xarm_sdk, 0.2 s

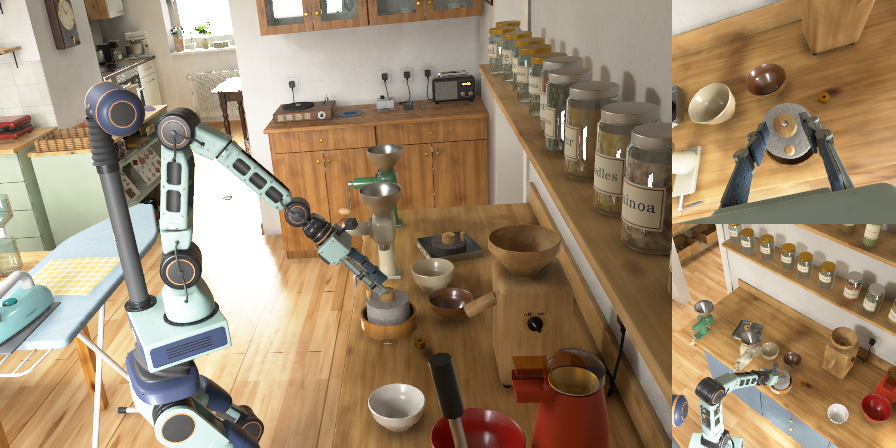R 472 -258 132, 57 -35 -74, -52 -85 0, 56. Base. Camera -242 -1620 929, 38 85 -38, 89 -44 -10
arm.set_servo_cartesian([471.6, -257.8, 132.4, 179.9, -42.1, -31.2])
arm.set_gripper_position(342)
base.move(0.0, 0.0, 0.0)

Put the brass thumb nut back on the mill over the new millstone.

arm.set_servo_cartesian([463.6, -259.6, 153.8, 176.9, -39.9, -26.8])
